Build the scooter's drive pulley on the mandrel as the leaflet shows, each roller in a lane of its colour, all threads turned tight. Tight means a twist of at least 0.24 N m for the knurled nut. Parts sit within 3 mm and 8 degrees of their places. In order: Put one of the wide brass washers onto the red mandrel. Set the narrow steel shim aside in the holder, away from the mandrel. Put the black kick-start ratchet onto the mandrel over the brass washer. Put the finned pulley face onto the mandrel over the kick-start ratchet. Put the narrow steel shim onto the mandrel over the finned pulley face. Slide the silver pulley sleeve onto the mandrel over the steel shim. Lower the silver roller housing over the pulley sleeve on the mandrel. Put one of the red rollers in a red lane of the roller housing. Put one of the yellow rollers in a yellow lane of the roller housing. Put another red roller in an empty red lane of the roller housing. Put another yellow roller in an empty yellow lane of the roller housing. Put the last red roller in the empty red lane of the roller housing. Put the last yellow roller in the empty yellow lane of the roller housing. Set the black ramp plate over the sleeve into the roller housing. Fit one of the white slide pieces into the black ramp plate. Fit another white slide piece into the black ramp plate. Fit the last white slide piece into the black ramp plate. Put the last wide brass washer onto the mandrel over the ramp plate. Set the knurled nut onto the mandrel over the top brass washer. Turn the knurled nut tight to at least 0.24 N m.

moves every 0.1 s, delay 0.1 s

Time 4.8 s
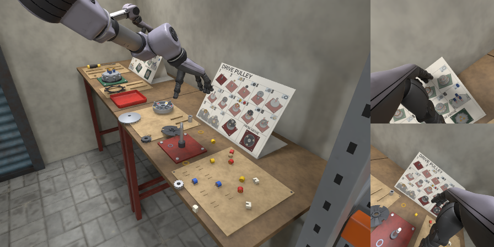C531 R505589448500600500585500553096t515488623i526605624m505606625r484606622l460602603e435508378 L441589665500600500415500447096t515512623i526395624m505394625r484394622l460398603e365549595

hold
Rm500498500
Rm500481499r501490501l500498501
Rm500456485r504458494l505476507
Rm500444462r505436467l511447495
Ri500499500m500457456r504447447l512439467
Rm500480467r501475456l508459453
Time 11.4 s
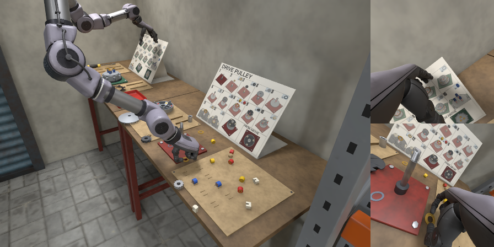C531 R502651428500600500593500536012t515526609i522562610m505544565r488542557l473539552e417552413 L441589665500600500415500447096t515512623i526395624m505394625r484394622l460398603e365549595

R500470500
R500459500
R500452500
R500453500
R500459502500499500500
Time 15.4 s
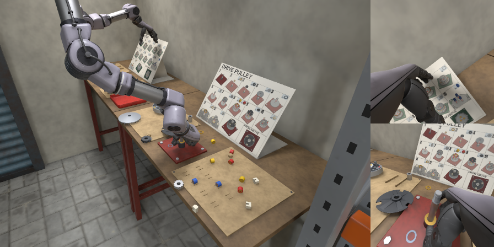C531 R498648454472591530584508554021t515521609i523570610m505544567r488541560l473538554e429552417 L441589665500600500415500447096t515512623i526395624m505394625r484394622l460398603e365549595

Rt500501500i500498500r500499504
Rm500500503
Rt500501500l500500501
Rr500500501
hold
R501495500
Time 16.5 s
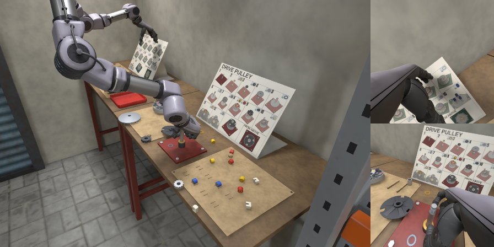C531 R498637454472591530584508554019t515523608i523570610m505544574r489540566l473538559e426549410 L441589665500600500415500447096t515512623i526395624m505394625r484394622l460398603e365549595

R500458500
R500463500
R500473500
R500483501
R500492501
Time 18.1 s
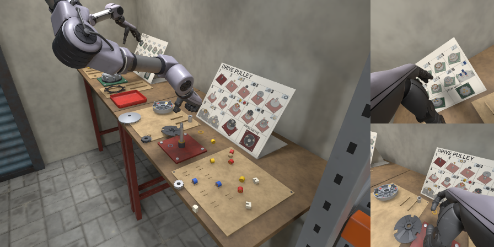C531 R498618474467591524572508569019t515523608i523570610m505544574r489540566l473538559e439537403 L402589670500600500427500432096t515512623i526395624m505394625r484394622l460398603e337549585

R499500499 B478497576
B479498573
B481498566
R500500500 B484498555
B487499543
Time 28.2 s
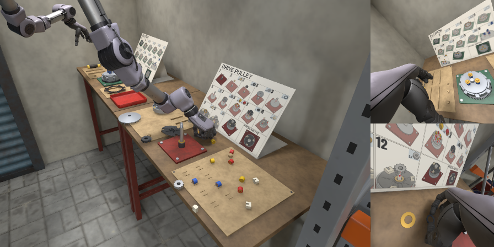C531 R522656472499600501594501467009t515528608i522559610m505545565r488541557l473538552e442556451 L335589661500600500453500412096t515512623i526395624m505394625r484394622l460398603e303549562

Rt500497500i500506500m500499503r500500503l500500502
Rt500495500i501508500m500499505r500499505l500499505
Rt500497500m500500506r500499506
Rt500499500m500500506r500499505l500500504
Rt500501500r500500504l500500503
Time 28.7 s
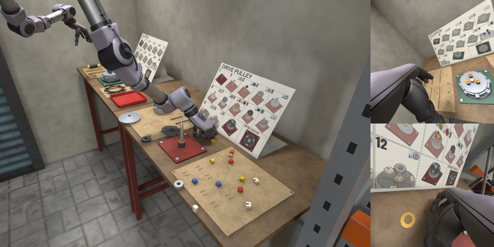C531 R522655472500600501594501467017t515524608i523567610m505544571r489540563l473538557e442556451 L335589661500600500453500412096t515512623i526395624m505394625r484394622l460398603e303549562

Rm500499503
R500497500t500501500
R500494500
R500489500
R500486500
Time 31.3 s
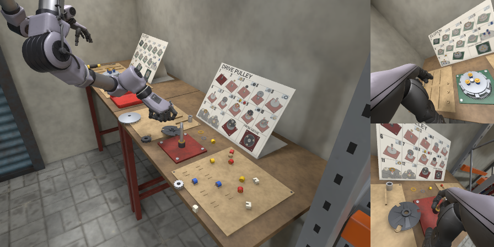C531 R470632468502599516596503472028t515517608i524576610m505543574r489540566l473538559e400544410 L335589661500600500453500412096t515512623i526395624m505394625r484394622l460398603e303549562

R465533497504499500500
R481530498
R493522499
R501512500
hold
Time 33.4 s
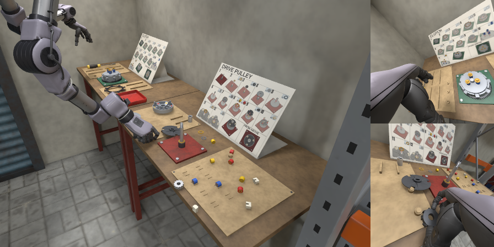C531 R458653467502598521597504474022t515521609i523573610m505543574r489540566l473538559e397549418 L335589661500600500453500412096t515512623i526395624m505394625r484394622l460398603e303549562

R500501500t501506498i499492497m500500497r500500497l500500498
Rt501510497i499491496
Rm500500497r500500497l500500497
R500499500t501511497i499490497m500500497r500500497
R500497500t502511497m500500497r500500497l500500498
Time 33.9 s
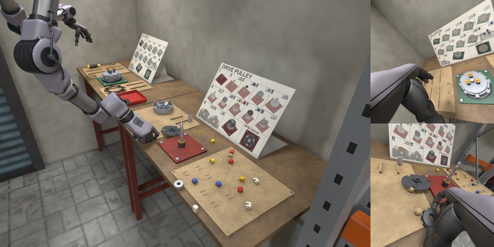C531 R458653467502598521597504474022t514521608i523571609m505543571r489540563l473538557e397549418 L335589661500600500453500412096t515512623i526395624m505394625r484394622l460398603e303549562

R500494500m500500497l500500498
R500491500t502510497m500500497r500501497l500500498
R500489500
R500488500m500500497r500501497l500501498
R500490501
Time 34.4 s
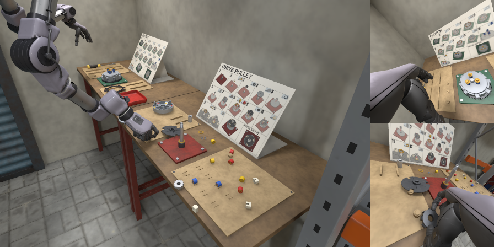C531 R458649467502598521597504474020t515522608i523570609m505543566r488541558l473538554e396548416 L335589661500600500453500412096t515512623i526395624m505394625r484394622l460398603e303549562

R500494500
Rm500501498r500501499l500501498
hold
hold
R502493500
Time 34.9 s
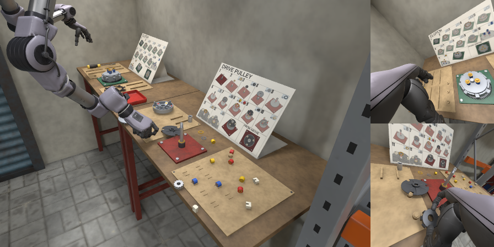C531 R458647467502598520597504474020t515522608i523570609m505544563r488542556l472539552e395547415 L335589661500600500453500412096t515512623i526395624m505394625r484394622l460398603e303549562

R505484499500501500500
R513471496499504501500
R522461493499507502500
R533457490500510503500
R540460487500512503500
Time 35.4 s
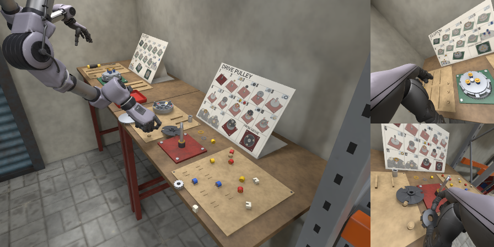C531 R463637465501598520595505469020t515522608i523570609m505544563r488542556l472539551e397544410 L334589661500600500453500412096t515512623i526395624m505394625r484394622l460398603e303549562

R547466485499512504500
R551473484499512504500
R554481483499511503500
R549490484499509502500
R537500488500506502500
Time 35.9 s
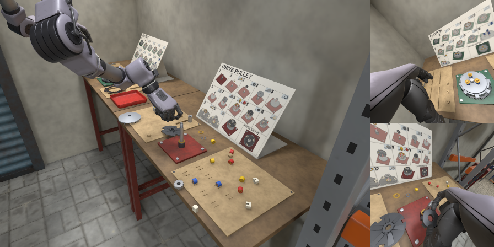C531 R486621457499598520586511451020t515523608i523570609m505544563r488542556l472539551e426533399 L335589661500600500453500412096t515512623i526395624m505394625r484394622l460398603e303549562

R522505494500503501500
R508506497
hold
hold
hold
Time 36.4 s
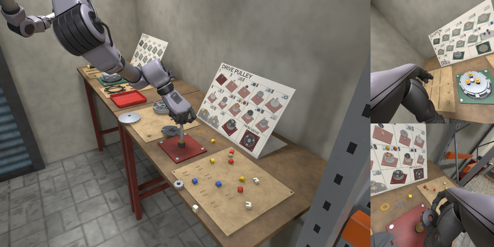C531 R497622454498598520583512446020t515523608i523570609m505544563r488542556l472539551e437530399 L335589661500600500453500412096t515512623i526395624m505394625r484394622l460398603e303549562

R500503501
R500506501
R499508500
R500510499
R500511500501500499500
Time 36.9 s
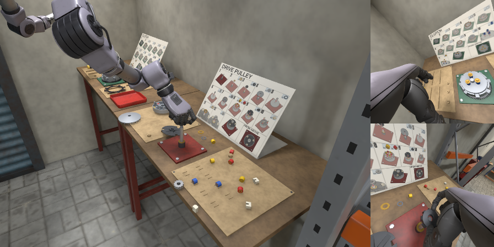C531 R497625454498598520583512446020t515523608i523570609m505544563r488542556l472539551e435533401 L335589661500600500453500412096t515512623i526395624m505394625r484394622l460398603e303549562

R500511500503500498500
R500510499504500498500
R500511499504501498500
R500518499508501497500
R500526499511501496500
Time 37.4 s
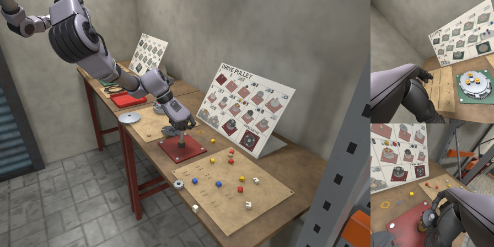C531 R497631454502597525583513446020t515522608i523570609m505544563r488542556l472539551e430537403 L335589661500600500453500412096t515512623i526395624m505394625r484394622l460398603e303549562

R500531498511501496500
R500530499509501496500
R499524499506501498500
R499516500t502508498i500494498r500501500l500501500
R500507500t501503499i500498499r500501500
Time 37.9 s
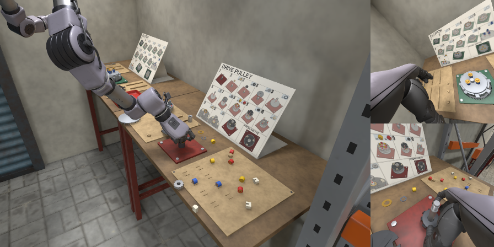C531 R497644454507592539583516447020t515522608i523570609m505544563r488542556l472539551e426543409 L335589661500600500453500412096t515512623i526395624m505394625r484394622l460398603e303549562

Rt500499500i500501500r500499500l500499500
Rr500499500l500499500
Rt500498500i500501500
Ri500501500
Rt500496500i501503500
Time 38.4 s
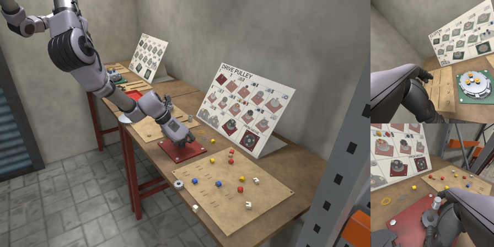C531 R497645454507592540583516447022t515521608i523571609m505544563r488542556l473539551e425544410 L335589661500600500453500412096t515512623i526395624m505394625r484394622l460398603e303549562

hold
Rt500498500i500503500m500499503r500499503l500500502
Rm500500506r500499505l500499505
Rm500500506r500499505l500499506
Rm500500506r500499506l500499505
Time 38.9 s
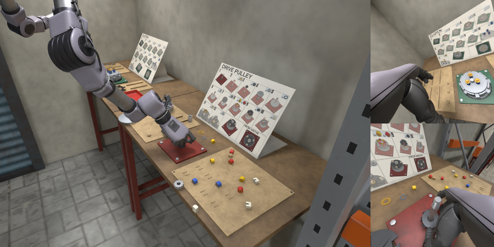C531 R497645454507592539583516447027t515518608i523574609m505544567r488541560l473538554e425544410 L335589661500600500453500412096t515512623i526395624m505394625r484394622l460398603e303549562

Rm500500505r500499505l500500504
Rm500500504l500500502
Rt501500500m500500503r500500502
R500499500
R500493500
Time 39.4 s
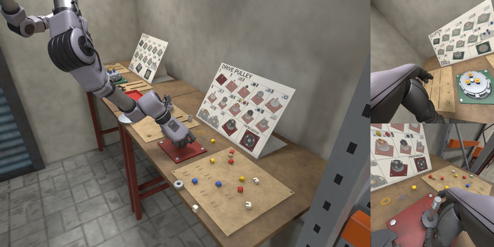C531 R497645454507592539583516447027t515518608i523575609m505544574r489540566l473538559e425544410 L335589661500600500453500412096t515512623i526395624m505394625r484394622l460398603e303549562

R500483500
R500470500
R501462500
R500465500
R500476500
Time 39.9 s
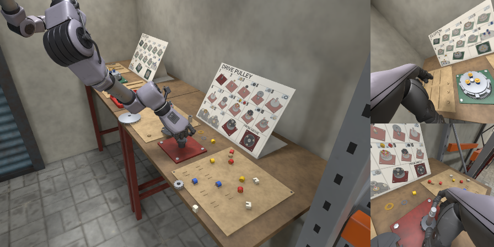C531 R497633454507592539583516447027t516518608i523575609m505544574r489540566l473538559e429534400 L335589661500600500453500412096t515512623i526395624m505394625r484394622l460398603e303549562

R499488501
R500496501
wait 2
Ri500501500
Rt500496505i501508503m500501505r500500501l500500501
Rt499483512i502525505m500513524r500500513l500499507
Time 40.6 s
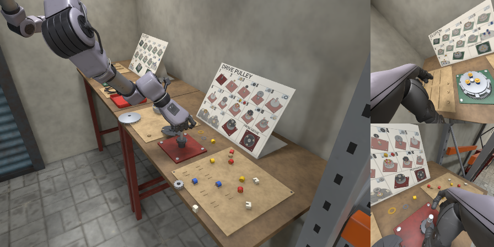C531 R497628454507592539583516447027t516517608i523575609m505544574r489540566l473538559e431531398 L335589661500600500453500412096t515512623i526395624m505394625r484394622l460398603e303549562

Rt499466511i504545500m500548539r499524540l499507529
Rt499455499i505546493m500573530r494571543l492542544
Rt501461488i503530491m500571510r492589522l483583520
Ri502515492r494565501l484577498
Rt501491492m500520494r497533488l490546480
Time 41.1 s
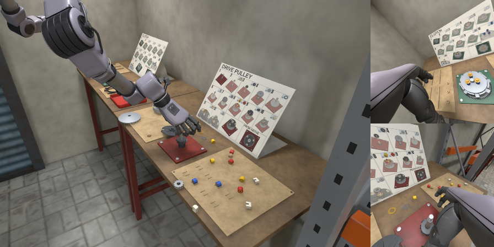C531 R497628454507592539583516447096t515468613i529628607m505618612r483613612l462596604e431531398 L335589661500600500453500412096t515512623i526395624m505394625r484394622l460398603e303549562

Rt500497496m500511495r499512493l497512489
Rm500507496l499506492
R500498500i500499502m500499502r500499502l500500501
R500491500t500504503i499495505m500495505r501495505l501497504
R500483500l501498503
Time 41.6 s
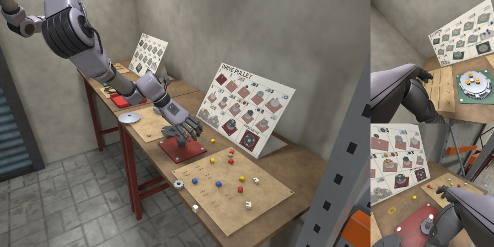C531 R497627454507592539583516447096t515463607i529632605m505631608r481631604l456623585e432530398 L335589661500600500453500412096t515512623i526395624m505394625r484394622l460398603e303549562

R501472499t500505504i499495505m500495504r501495504l501497503
R499467501500499500500t499501500i500499500m500499500
R488477511499495500500t499504503i500498501m500498501
R475493523498488500500t500502501i500498502
R464503533496473500500t500503502i500497502m500498501
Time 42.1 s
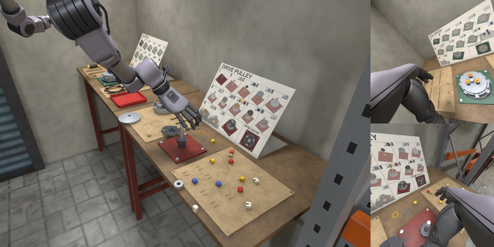C531 R494615457506592539586516451096t515468611i528626610m505626612r482625609l457616592e436521393 L335589661500600500453500412096t515512623i526395624m505394625r484394622l460398603e303549562

R463504536494459500500t500500499i500501500m500500501
R465504534493452499500t500501500i500499500
R465505534493449499500t500499499
R467506532494451498500i500499501
R469505529495454497500
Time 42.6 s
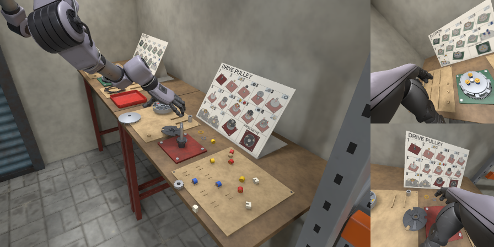C531 R475618474482596522597513521096t515469611i528624611m505626613r482625609l457616592e424530395 L335589661500600500453500412096t515512623i526395624m505394625r484394622l460398603e303549562

R470505528496456496500
R470505528497456495500
R470506528498458495500
R469506528499457495500
R466508530499453494500
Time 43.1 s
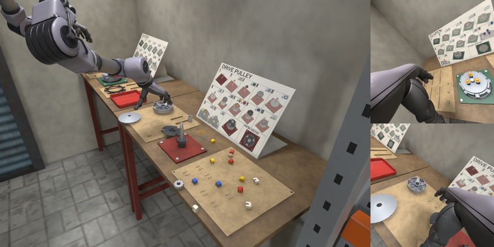C531 R459621488482598501556509582096t515469611i528624612m505626613r482625609l457616592e417539403 L335589661500600500453500412096t515512623i526395624m505394625r484394622l460398603e303549562

R465509530500451493500
R464510530502450494500
R463512531503450495500
R461517532503454495500
R461522532503461496500
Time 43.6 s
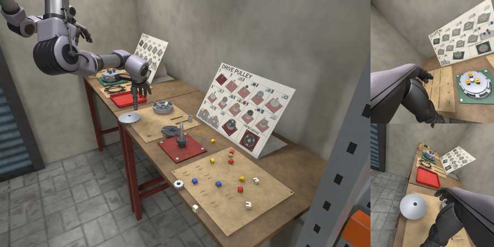C531 R442626503498600494474506596096t515469611i528624612m505626613r482625609l457616592e408553422 L335589661500600500453500412096t515512623i526395624m505394625r484394622l460398603e303549562

R471528523502476499500
R486532513501489500500
R495530503
R498523500
R500513500
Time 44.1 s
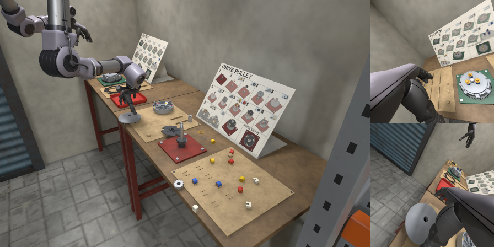C531 R432640512502600496447504585096t515469611i528624612m505626613r482625609l457616592e403558436 L335589661500600500453500412096t515512623i526395624m505394625r484394622l460398603e303549562

R501505500
hold
hold
R500507500
R500514500501500500500
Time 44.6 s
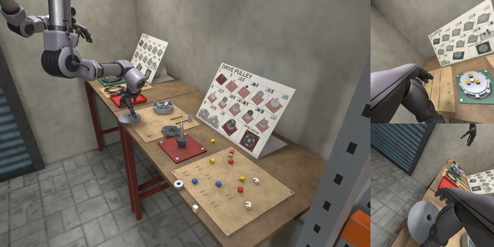C531 R432644512502600496447504585096t515469611i528624612m505626613r482625609l457616592e403559437 L335589661500600500453500412096t515512623i526395624m505394625r484394622l460398603e303549562

R499518500
R500517500
R500512501
R500508500
R500504500
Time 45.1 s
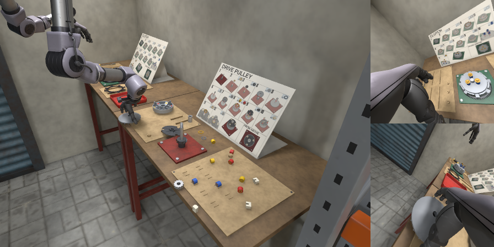C531 R432651512502600497447504585096t515469611i528624612m505626613r482625609l457616592e405560440 L335589661500600500453500412096t515512623i526395624m505394625r484394622l460398603e303549562

hold
hold
Rt500501502i500499501m500497502r500498501l500498502
Rt500504505i499495504m500494504r501495504l501495504
Rm500494504l501495504
Rt500505504i499495504m500495504r500496504l501495504
